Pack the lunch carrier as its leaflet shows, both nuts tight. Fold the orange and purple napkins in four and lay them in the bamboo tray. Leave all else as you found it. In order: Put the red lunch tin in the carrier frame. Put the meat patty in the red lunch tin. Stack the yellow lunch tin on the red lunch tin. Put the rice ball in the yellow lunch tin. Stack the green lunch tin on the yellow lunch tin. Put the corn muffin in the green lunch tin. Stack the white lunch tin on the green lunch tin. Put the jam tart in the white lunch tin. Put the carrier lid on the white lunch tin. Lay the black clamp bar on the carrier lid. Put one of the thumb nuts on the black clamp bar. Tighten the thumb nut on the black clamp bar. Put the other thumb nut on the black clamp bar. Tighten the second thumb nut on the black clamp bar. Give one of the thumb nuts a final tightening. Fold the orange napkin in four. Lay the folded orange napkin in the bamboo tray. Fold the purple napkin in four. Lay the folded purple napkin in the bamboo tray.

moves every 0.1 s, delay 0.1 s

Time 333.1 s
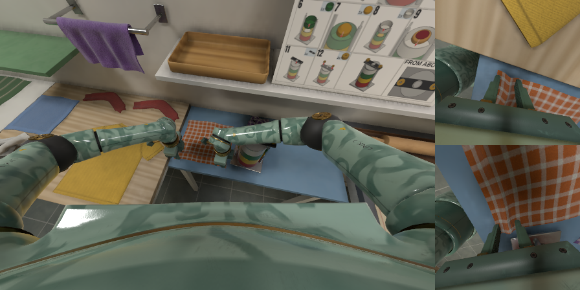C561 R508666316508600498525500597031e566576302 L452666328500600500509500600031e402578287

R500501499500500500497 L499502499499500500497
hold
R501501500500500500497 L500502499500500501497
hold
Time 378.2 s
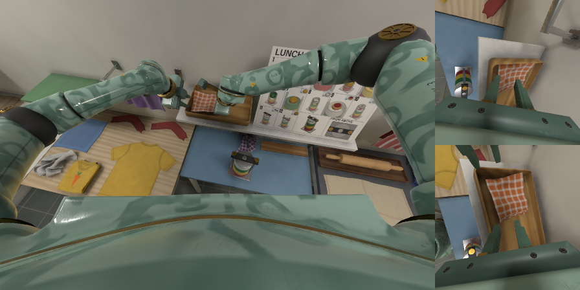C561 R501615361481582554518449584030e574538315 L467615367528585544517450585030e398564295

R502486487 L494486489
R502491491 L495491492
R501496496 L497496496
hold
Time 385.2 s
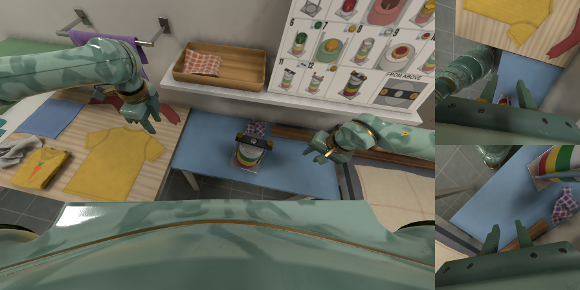C561 R591631309498599513421490561034e637545255 L449600323500600500514500599040e385541290

R500519500e501520500 L500519499e499520503
R500520500e501521500 L500520500e499521503
R500520500e501521500 L500521500e499521503
R500521499e501521500 L500521500e499521503
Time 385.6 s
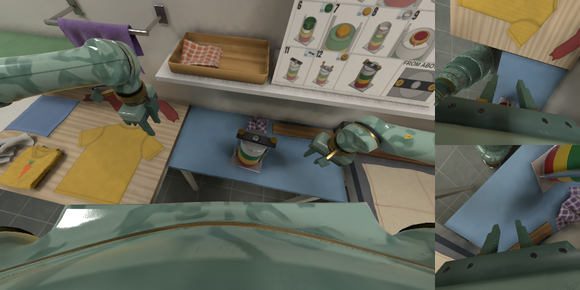C561 R591631307498599513422490561034e637546253 L449599322500600500514500599040e384541289

R500520500e501520500 L500519499e499520503
R500519500e501519500 L500518499e499518503
R500518499e501518500 L500518500e499517503
R500517499e501517500 L500517500e499517503
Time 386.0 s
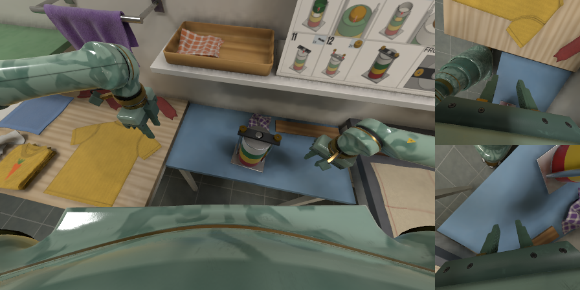C561 R591631304498599513421490561034e637545251 L449599319500600500514500599040e384540288

R499514500e501516500 L500514499e498516503
R500511500e502515499 L500511499e498514503
R500507500e501511498 L499508500e499510503
R500504499e501506498
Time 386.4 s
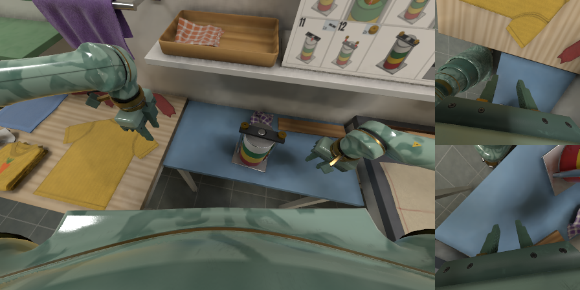C561 R591630302498599513422490561034e638544248 L449598316500600500514500599040e383539286

R500501499501500500500 L500500499
hold
hold
hold
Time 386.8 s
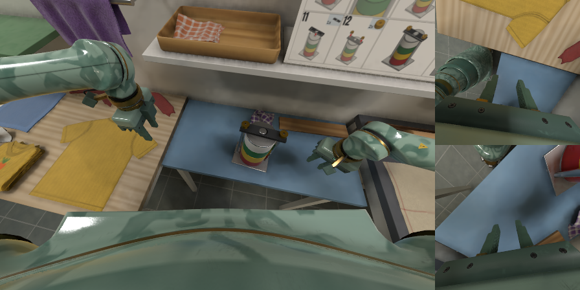C561 R591629301498599514422490561034e638544247 L449597316500600500514500599040e383539286

R500501501500499500500
R500502507501498499500
R501504514502496498500
R502508523504493496500
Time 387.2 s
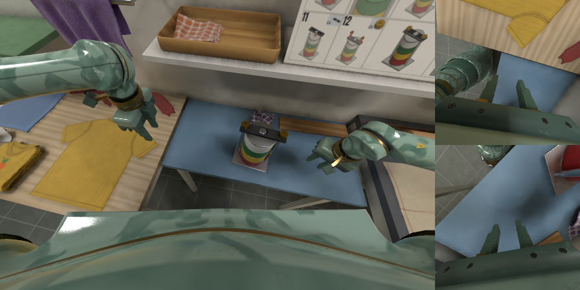C561 R591629303498599514421490560034e638545248 L449597316500600500514500599040e383539286

R502510529505491495500
R502509531505490495500
R501508532505490495500
R499507530505492496500
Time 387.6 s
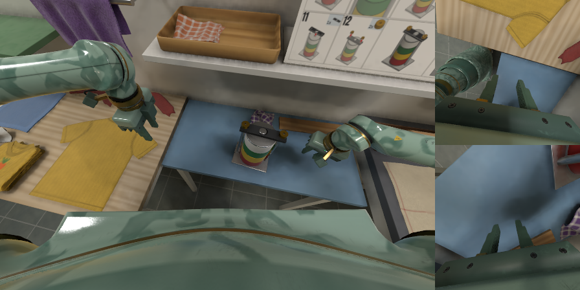C561 R592633314502598520413492548034e635550254 L449597316500600500514500599040e383539286

R498505528504494496500
R496504527504495496500
R495503526504495497500
R496502520503496497500
